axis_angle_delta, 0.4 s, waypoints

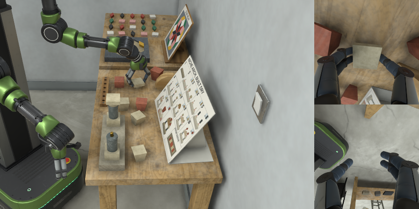R 517 -174 735, 0 -10 -99, 84 -54 6, 65, tips 0 -42 145, 12 40 146, -12 40 146. L 426 452 789, 0 0 -100, 51 86 0, 53, tips 0 34 145, 12 -35 146, -12 -35 147. Base. Camera 1279 -694 1772, -42 66 -62, 82 57 7

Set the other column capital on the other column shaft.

right position: 0.0 0.0 0.0; rotation: 0.53 -0.67 0.52 0.4; gripper: 6.5; thumb: 0.0 0.0 0.0; index: 0.0 0.0 0.0; middle: 0.0 0.0 0.0
left position: 1.4 -1.8 4.8; gripper: 3.8; thumb: 0.0 -1.5 -0.3; index: 0.0 1.3 -0.2; middle: 0.0 1.3 -0.2
base: 0.0 0.0 0.0
